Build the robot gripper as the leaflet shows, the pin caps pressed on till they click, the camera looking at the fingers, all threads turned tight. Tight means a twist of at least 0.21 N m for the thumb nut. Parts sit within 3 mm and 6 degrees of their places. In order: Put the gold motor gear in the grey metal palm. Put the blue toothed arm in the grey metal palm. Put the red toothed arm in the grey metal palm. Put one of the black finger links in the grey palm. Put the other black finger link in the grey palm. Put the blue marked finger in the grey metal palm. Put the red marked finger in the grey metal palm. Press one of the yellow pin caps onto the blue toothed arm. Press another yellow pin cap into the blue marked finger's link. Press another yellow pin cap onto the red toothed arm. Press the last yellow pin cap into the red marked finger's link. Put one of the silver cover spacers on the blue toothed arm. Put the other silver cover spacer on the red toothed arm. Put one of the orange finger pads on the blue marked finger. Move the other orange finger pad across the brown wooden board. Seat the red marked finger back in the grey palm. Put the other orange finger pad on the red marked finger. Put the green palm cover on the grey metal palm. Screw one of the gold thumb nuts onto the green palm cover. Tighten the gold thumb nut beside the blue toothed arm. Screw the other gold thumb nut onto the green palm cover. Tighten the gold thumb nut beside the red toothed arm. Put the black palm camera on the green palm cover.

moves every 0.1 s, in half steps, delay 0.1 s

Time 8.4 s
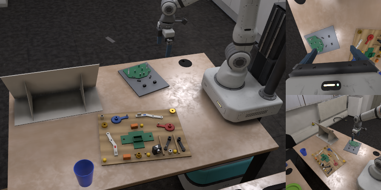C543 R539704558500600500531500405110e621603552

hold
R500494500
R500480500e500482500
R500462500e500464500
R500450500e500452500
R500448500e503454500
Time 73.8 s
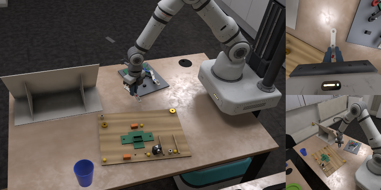C543 R505752529500600500565500576013e554616536

R537500625500488500500
R535502617501488501500
R529506603503490500500
R522512575501494499500
R513516547501496499500
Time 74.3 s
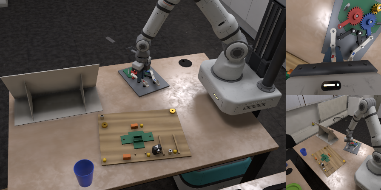C543 R513753558500600500557500582013e557612553

R506514522
hold
hold
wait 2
R500502500
R501504499
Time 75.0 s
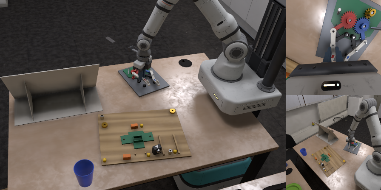C543 R514755562500600500556500583013e556614557

R501508499
R500510500
R500510500
R500510500
R500510500
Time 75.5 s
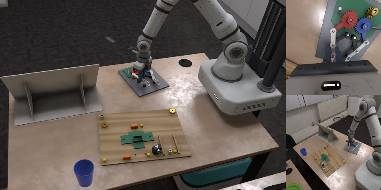C543 R515757562500600500556500583013e555615557

R500514500
R500516500
R500514500499502501500
R500510500
R500508500
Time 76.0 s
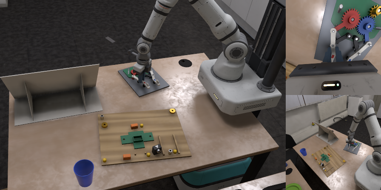C543 R514761562500600500557500582013e552617558

hold
hold
hold
R500502500500500500510
R500502500500500500508
hold
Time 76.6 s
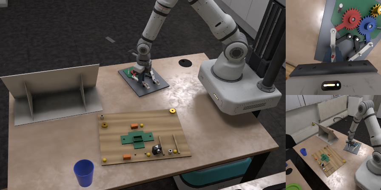C543 R514761562499600500557501582013e552618558

R500500500
R501488499500500500506
R502470496500498500500
R500458476500494500500
R500458443500486500500
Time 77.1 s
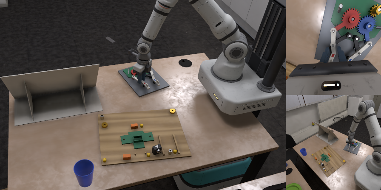C543 R515759561500600500557501582028e553616557

R501472405500476500500
R502486380500470500500
R501496367500466500500
R501498364500464500500
R502500361499464499500
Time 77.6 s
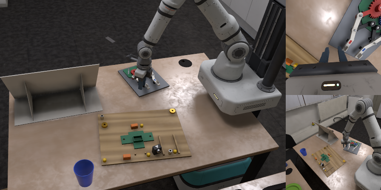C543 R515753538499600500539500592028e557612543

R502500361499464499500
R502500361499464499500
R502500361499464501500
R501506367499466501500
R501518378499466499500
